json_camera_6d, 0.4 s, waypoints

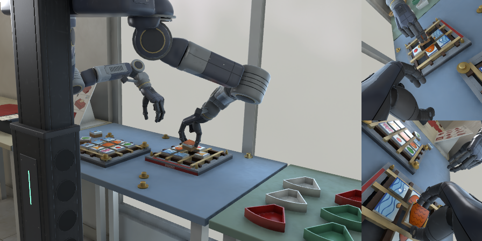R 38 84 1468, -5 93 37, -78 -27 56, 41, tips 15 19 125, 24 74 125, 7 74 125, -10 42 56, -22 42 51. L -126 -11 1643, -3 97 23, -80 -16 58, 49, tips 16 -14 124, 24 -79 125, 7 -79 126, -10 -40 66, -22 -39 60. Base. Camera 491, 2 -97 -23
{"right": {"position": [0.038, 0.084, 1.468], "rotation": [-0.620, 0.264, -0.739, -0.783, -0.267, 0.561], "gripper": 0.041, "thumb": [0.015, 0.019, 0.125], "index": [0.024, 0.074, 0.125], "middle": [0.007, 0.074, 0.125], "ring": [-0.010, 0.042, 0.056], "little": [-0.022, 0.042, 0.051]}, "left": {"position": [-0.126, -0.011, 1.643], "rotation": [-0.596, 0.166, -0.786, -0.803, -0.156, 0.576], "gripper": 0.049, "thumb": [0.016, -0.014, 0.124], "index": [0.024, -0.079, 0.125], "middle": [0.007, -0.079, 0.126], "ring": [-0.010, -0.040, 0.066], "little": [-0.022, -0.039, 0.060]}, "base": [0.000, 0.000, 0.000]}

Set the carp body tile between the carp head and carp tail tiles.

{"right": {"position": [0.037, 0.089, 1.469], "rotation": [-0.606, 0.274, -0.747, -0.794, -0.266, 0.547], "gripper": 0.026, "thumb": [0.016, 0.028, 0.123], "index": [0.023, 0.070, 0.124], "middle": [0.007, 0.070, 0.124], "ring": [-0.011, 0.042, 0.056], "little": [-0.021, 0.041, 0.052]}, "left": {"position": [-0.126, -0.011, 1.643], "rotation": [-0.596, 0.166, -0.786, -0.803, -0.156, 0.576], "gripper": 0.049, "thumb": [0.015, -0.014, 0.124], "index": [0.024, -0.078, 0.125], "middle": [0.007, -0.079, 0.126], "ring": [-0.010, -0.040, 0.065], "little": [-0.022, -0.040, 0.060]}, "base": [0.000, 0.000, 0.000]}
